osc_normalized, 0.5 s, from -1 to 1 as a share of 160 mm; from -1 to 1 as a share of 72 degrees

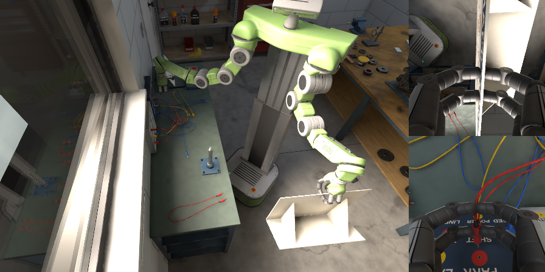R 267 -703 182, 3 -2 -100, 67 74 1, 0, tips 19 -7 130, 18 5 131, -18 10 129, -18 -11 129. L 366 491 286, 0 1 -100, 70 72 1, 0, tips 18 13 129, 18 -2 129, -18 -2 129, -18 13 130. Base. Camera 1043 353 1250, -48 -41 -78, -65 76 -1

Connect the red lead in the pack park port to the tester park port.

[0.003, -0.011, -0.031, -0.002, 0.001, -0.002, 1.00, 0.000, 0.000, 0.000, 0.000, 0.001, 0.006, 0.000, 0.000, 0.000, 0.000, 0.000, 0.000, 0.000, 0.002, -0.001, 0.000, 0.000, 0.000, 1.00, 0.000, 0.000, 0.000, 0.000, 0.000, 0.000, 0.000, 0.000, 0.000, 0.000, 0.000, 0.000, 0.000, 0.000, 0.000]
